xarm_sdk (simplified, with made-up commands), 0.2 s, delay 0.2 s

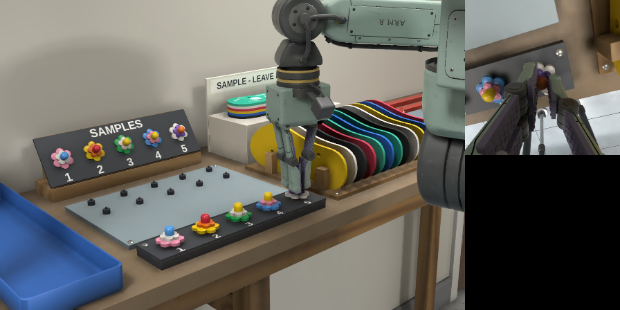R 554 -44 43, 0 0 -100, -25 -97 0, 10. Base. Camera -98 581 357, 76 -58 -29, -61 -79 -3
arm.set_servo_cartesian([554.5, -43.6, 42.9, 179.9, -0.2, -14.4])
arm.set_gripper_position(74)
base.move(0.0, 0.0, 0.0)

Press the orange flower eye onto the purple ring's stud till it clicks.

arm.set_servo_cartesian([554.5, -43.6, 40.9, 179.9, -0.2, -14.4])
arm.set_gripper_position(180)
base.move(0.0, -0.1, 0.0)
